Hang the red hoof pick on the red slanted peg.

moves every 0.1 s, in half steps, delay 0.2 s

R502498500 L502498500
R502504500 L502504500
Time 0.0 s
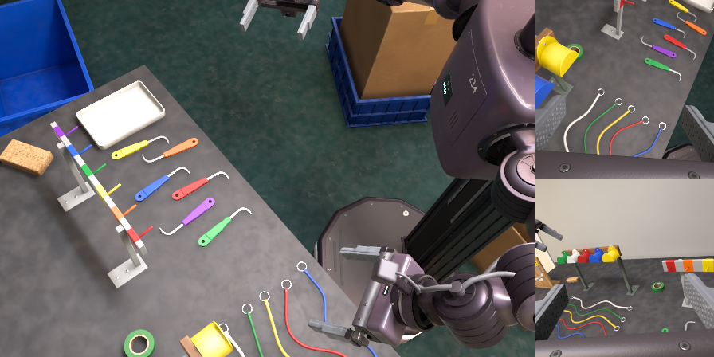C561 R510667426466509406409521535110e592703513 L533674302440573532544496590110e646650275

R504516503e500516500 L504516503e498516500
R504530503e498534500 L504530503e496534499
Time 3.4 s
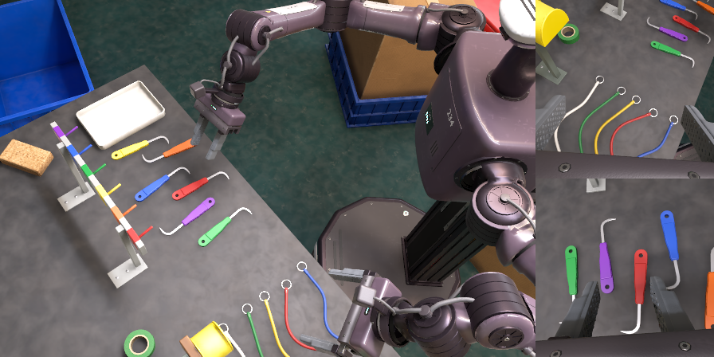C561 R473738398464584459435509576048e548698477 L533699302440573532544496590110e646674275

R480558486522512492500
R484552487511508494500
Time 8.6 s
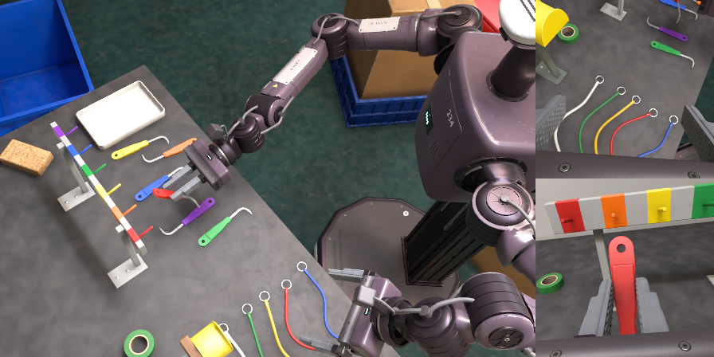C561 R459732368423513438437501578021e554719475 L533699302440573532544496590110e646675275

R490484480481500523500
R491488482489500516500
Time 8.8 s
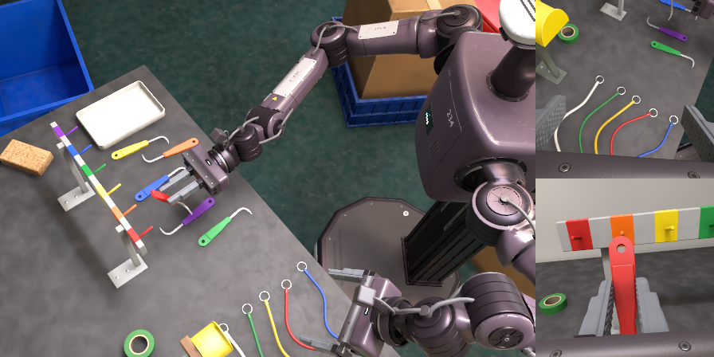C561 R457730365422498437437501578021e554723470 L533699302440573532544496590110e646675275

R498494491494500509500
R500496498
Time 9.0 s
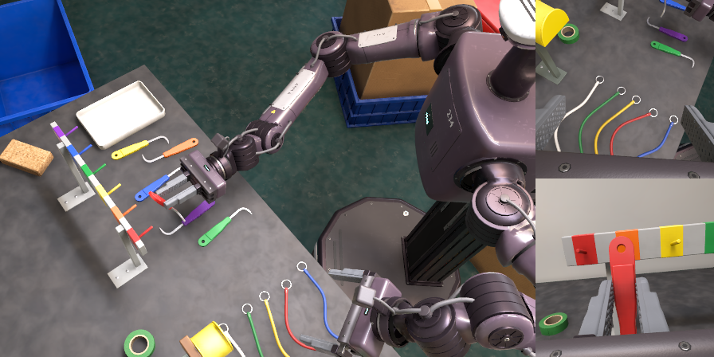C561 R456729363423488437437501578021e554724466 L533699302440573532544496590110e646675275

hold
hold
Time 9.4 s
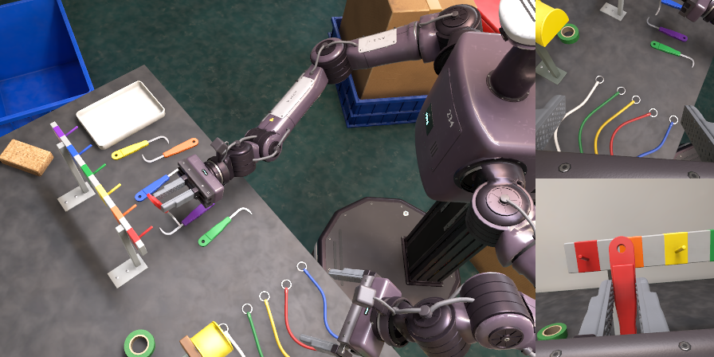C561 R455729362423485438437500578021e554725464 L533699302440573532544496590110e646675275

R515498485498500502500
R527498467
R526500460
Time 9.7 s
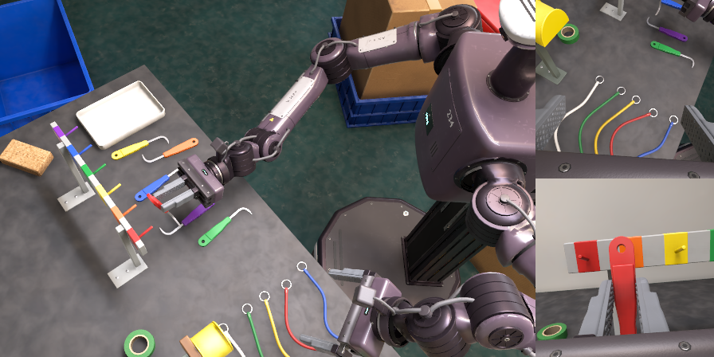C561 R456728362423485438437500578021e554725464 L533699302440573532544496590110e646675275

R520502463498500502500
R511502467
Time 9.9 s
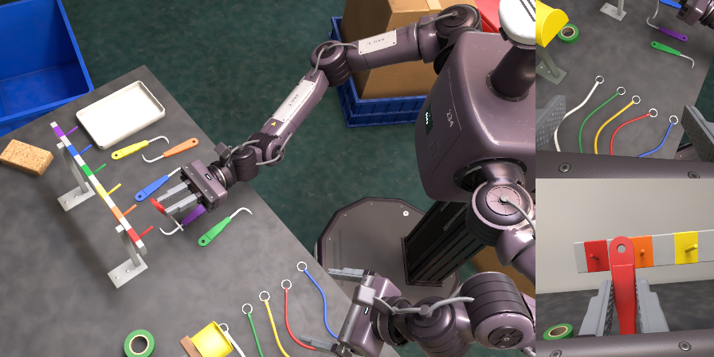C561 R459729357423484438437501578021e555726461 L533699302440573532544496590110e646675275

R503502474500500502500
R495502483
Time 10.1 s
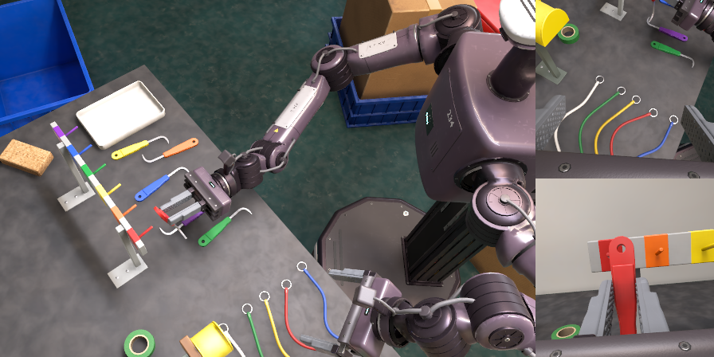C561 R460729352424483438437501577021e555727457 L533699302440573532544496590110e646675275

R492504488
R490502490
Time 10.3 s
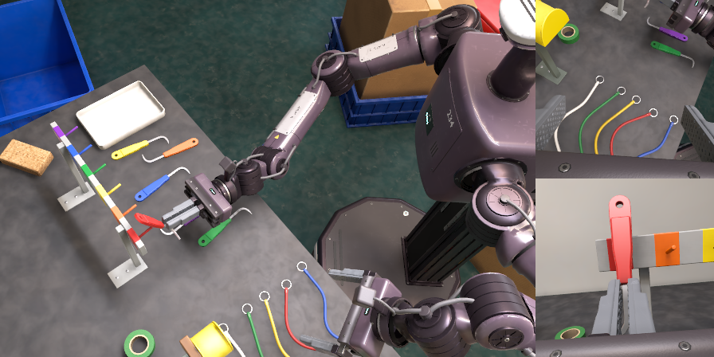C561 R460730350424483438437500578000e555727454 L533699302440573532544496590110e646675275

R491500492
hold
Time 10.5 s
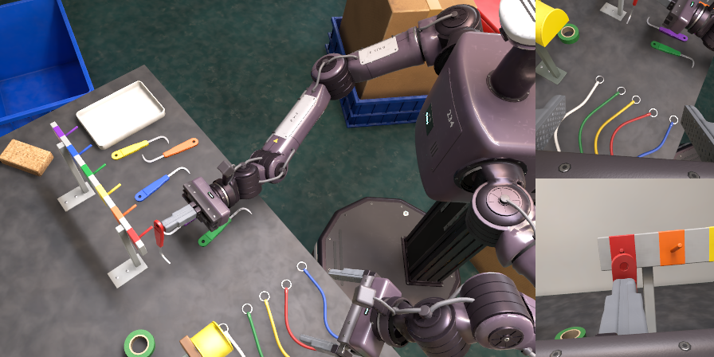C561 R459730348424483438437500578000e555726451 L533699302440573532544496590110e646675275

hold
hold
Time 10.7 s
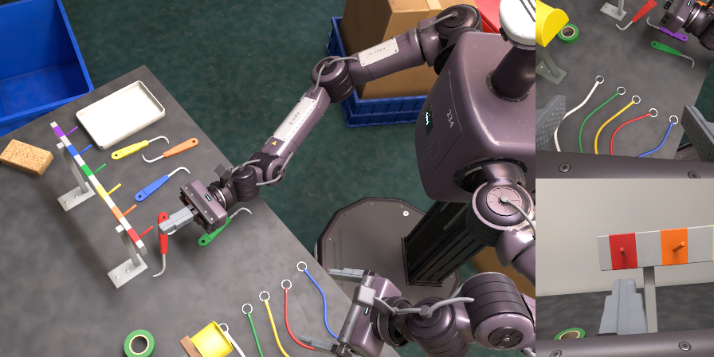C561 R458731347424483438437500578000e555726450 L533699302440573532544496590110e646675275

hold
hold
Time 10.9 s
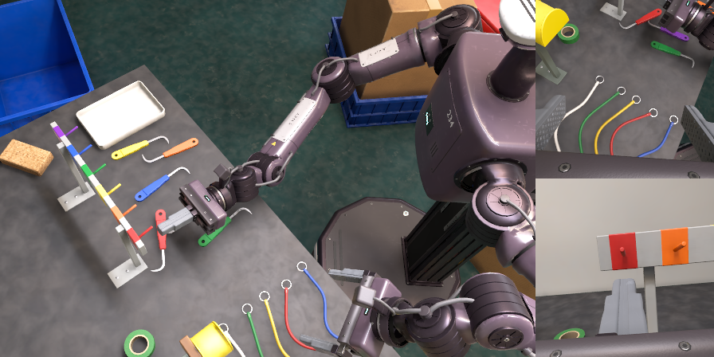C561 R458731347424483438437500578000e555726450 L533699302440573532544496590110e646675275

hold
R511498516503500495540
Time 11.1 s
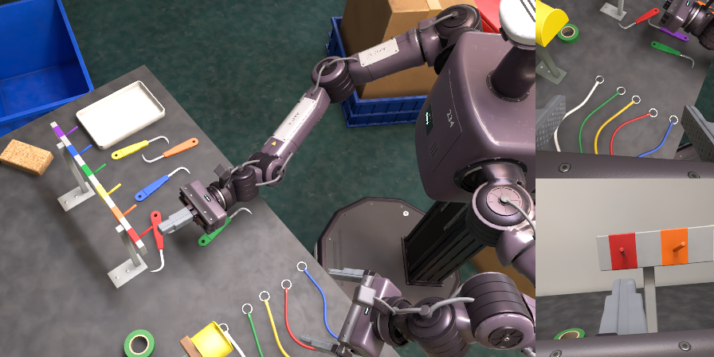C561 R458731347424483438437500578000e555726450 L533699302440573532544496590110e646675275

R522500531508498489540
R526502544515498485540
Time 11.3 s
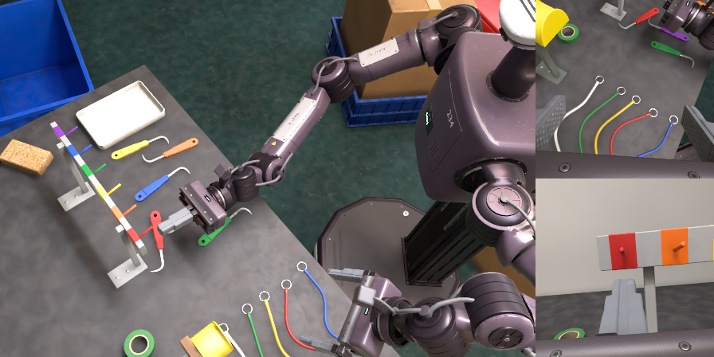C561 R458731347423484438437501577000e555726453 L533699302440573532544496590110e646675275

R529502551518498479540
R526502556521496476540
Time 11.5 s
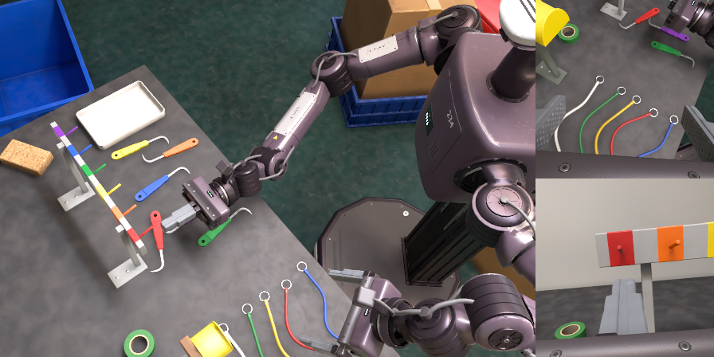C561 R461731352423490437436500577003e554725461 L533699302440573533544496590110e646675275

R523502558524496474500
R522502564524496474500
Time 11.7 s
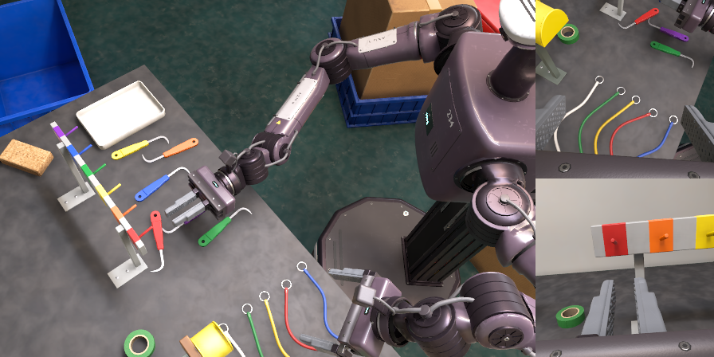C561 R464731357423502436436500577032e554722471 L533699302440573532544496590110e646675275

R521500567522496474500
R516500573522496474500
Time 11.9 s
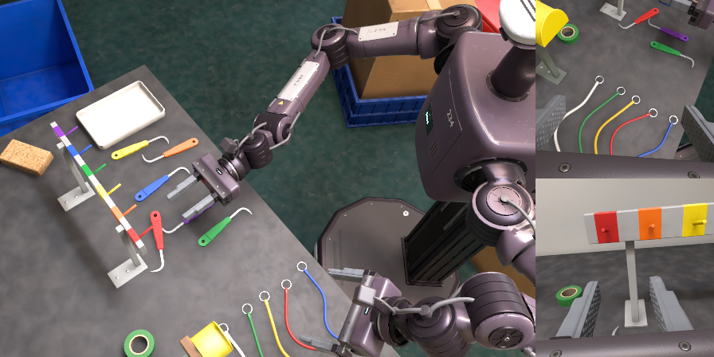C561 R466732364425515435435499576051e554718479 L533699302440573532544496590110e646675275

R514500574521496476500
R510498573521498478500
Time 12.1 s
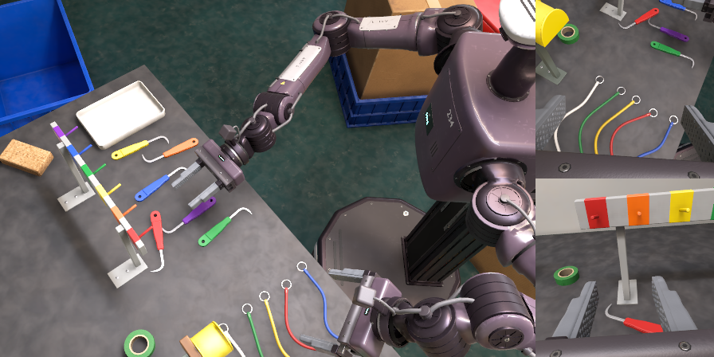C561 R468732371428528436434500575051e555714485 L533699302440573532544496590110e646675275

R509498569518498479500
R505496556511498484500
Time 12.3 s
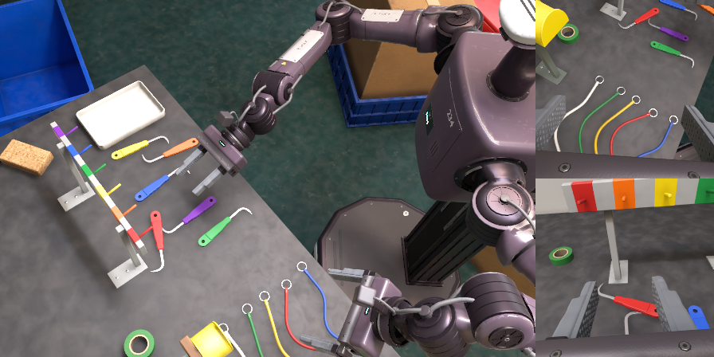C561 R469732380432539438433499574051e556710489 L533699302440573532544496590110e646675275

R502496541506498491500
R502498523
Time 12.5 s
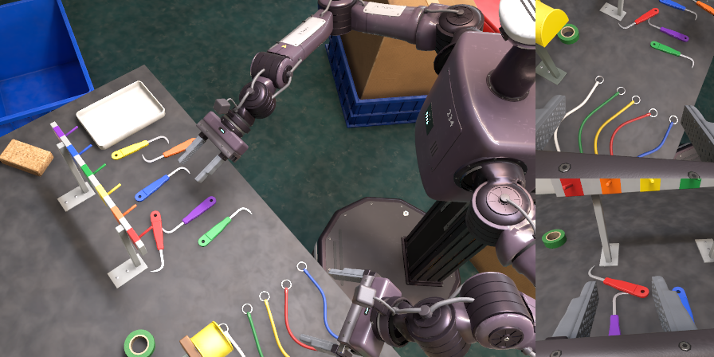C561 R470732387435547440432499574051e557707492 L533699302440573532544496590110e646675275

hold
hold
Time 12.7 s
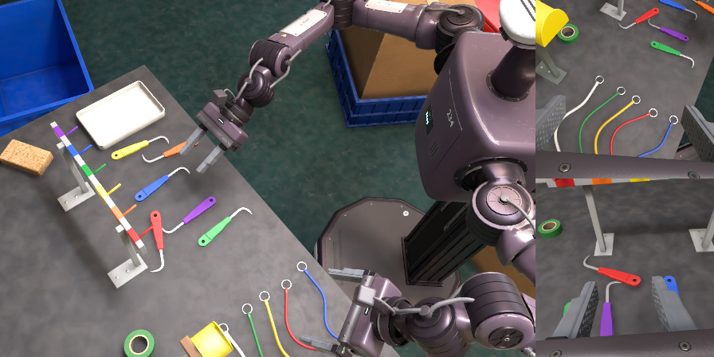C561 R470732391437550441432500573051e557706494 L533699302440573532544496590110e646675275

hold
hold
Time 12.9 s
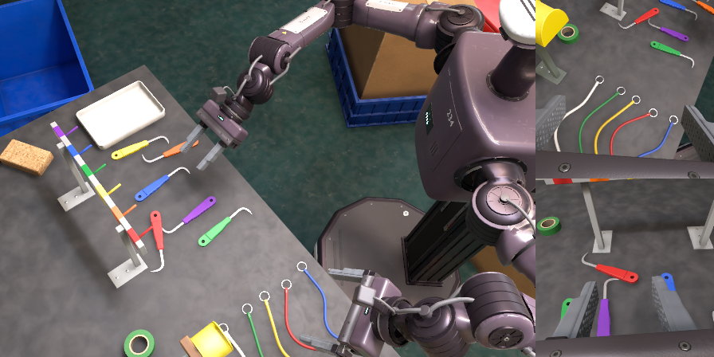C561 R470732391437550441432500573051e557706494 L533699302440573532544496590110e646675275

R506494524500500500497 L490512520500500500460
R509490547500500498500 L474528538500500502460
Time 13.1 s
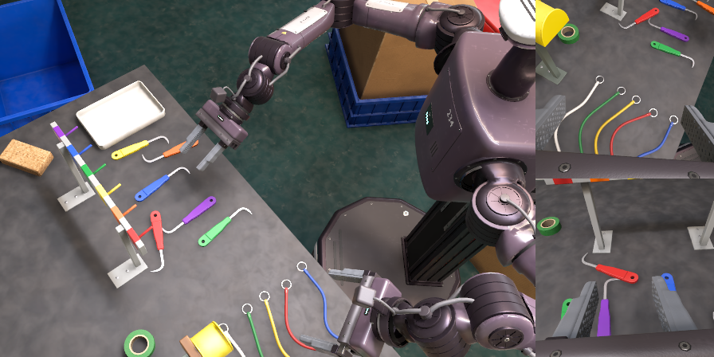C561 R470732391437550441432500573051e557706494 L533699302440573532544496590110e646675275

R510488561502498498500 L459544553501502504460
R511488567502498498500 L449552563501504504500
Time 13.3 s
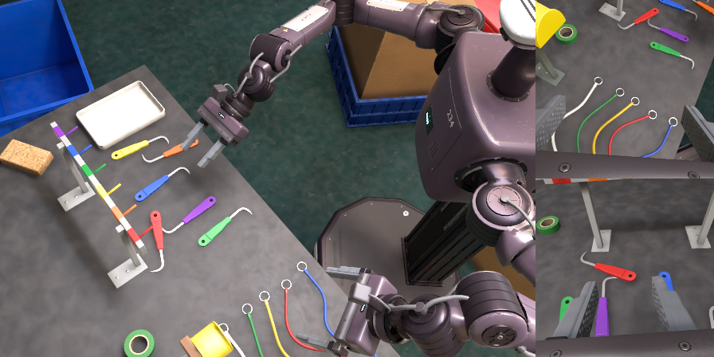C561 R471731395437550441432500573051e559705497 L530702306440573532544496590110e643675274

R511488569503498496500 L444558566501502506460
R511486567503498496500 L440562564503502507460
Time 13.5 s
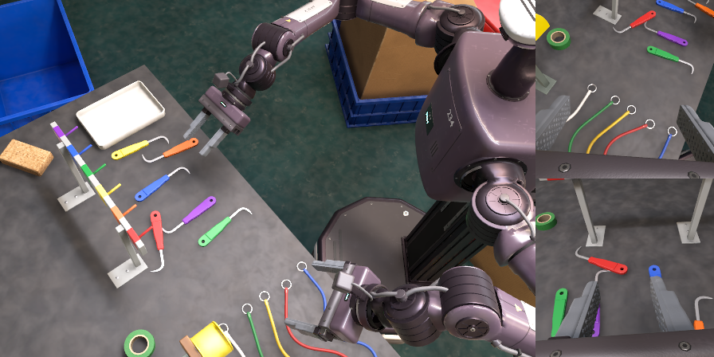C561 R472730403438551441431500573048e562704502 L524708312439572534545496589087e637676272

R513486568503496496500 L438564563503504507473
R513488570503496496500 L439564561502504509500
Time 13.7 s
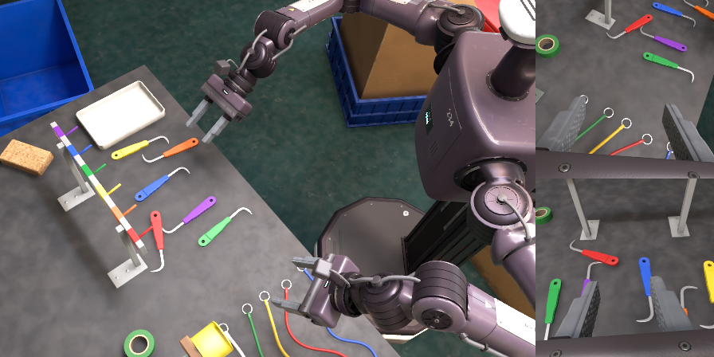C561 R473728410439553441431500572048e566702506 L517715319438570535546496589060e630678270

R511486569503498496500 L437562559502502509500
R513488568503498496500 L436562557502502509500
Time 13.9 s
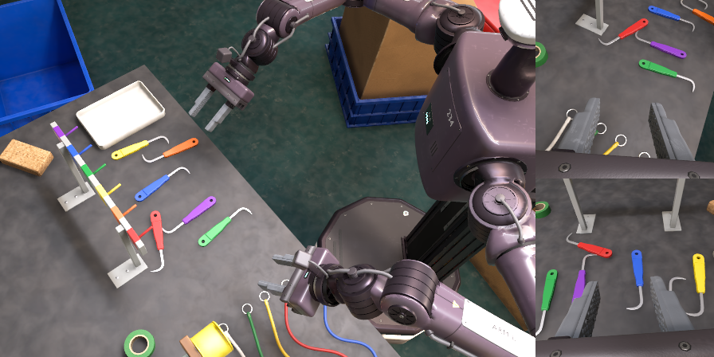C561 R474727418440554441430500571048e569701510 L510723326437568537548497588046e621681268

R513488568503498496500 L432564554502502509500
R511488565502498498500 L431566549503502507500
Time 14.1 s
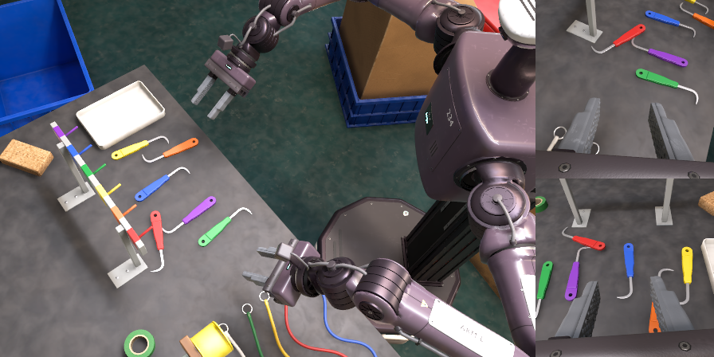C561 R475726425441556441429500571048e573699513 L502730332435566538549497587046e612685268

R510488553502498498500 L429564547500504508500
R509492538 L427564547500504508500
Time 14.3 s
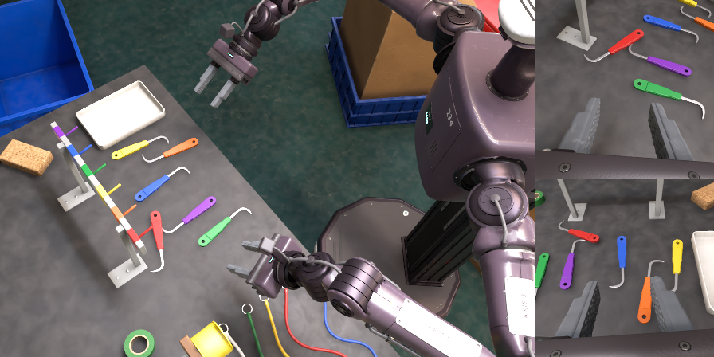C561 R476724433442557441429500570048e577698516 L494737338434564540549497587046e603691269

R504494521 L424562542502502509500
L421560537502502509500e430550535
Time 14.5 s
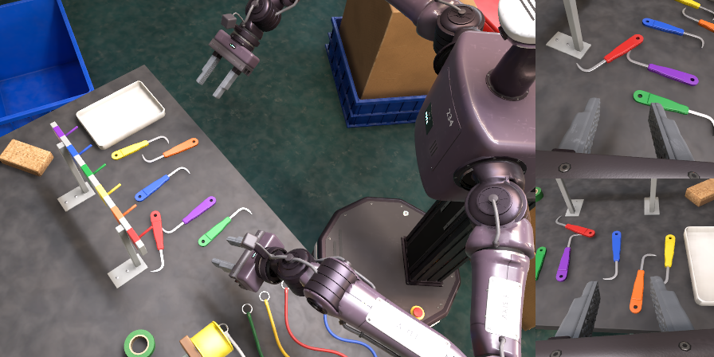C561 R477723437443557441428500570048e579697518 L486744343433562541551499586046e594698271

L420556533502502509500
L421548527501502506500
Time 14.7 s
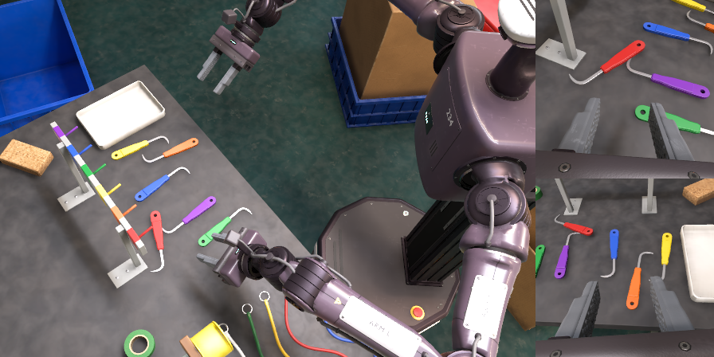C561 R477723438443557441428500570048e579697518 L477751348432560542552499586046e587703275

L435540518
L451524511500500502500
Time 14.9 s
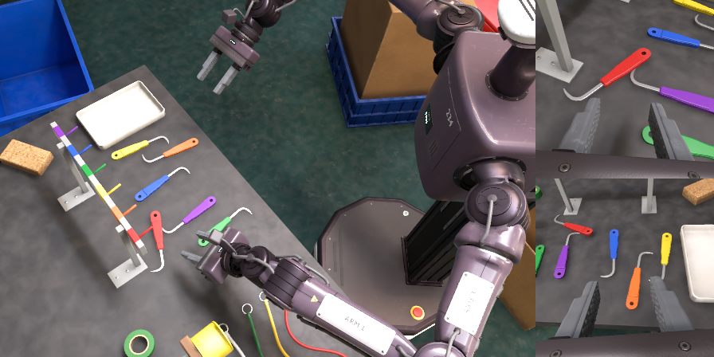C561 R477723438443558441428500570048e579697518 L468757351431558543553500585046e580708280

R504498501 L475510505
hold
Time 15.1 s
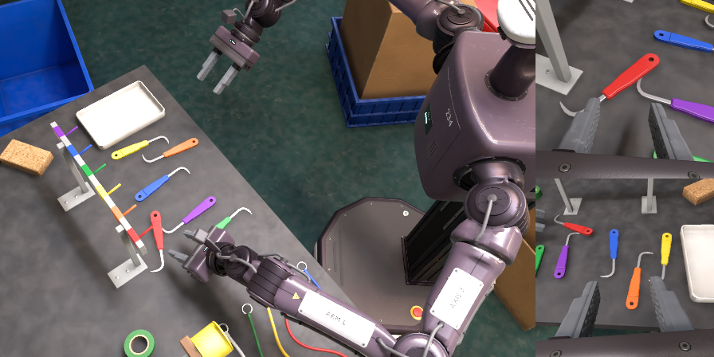C561 R477724438443558441428500570048e579697518 L462760352431558543553500585046e575710283

L502498498
hold
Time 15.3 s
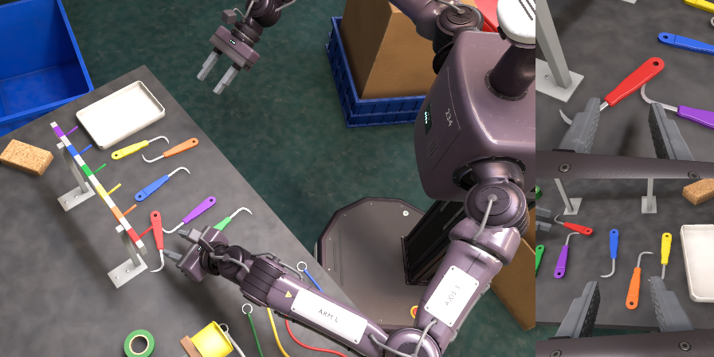C561 R477723438443558441428500570048e579697518 L461761353431558543553500585046e575711284

hold
hold
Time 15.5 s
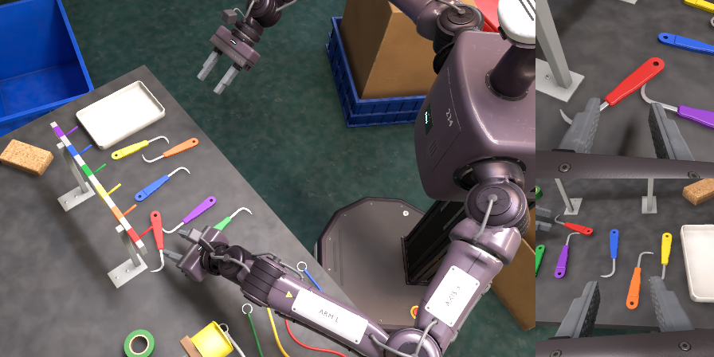C561 R477723438443557441428500570048e579697518 L461761352431558543553500585046e575711284

L502496498
hold
R502498498
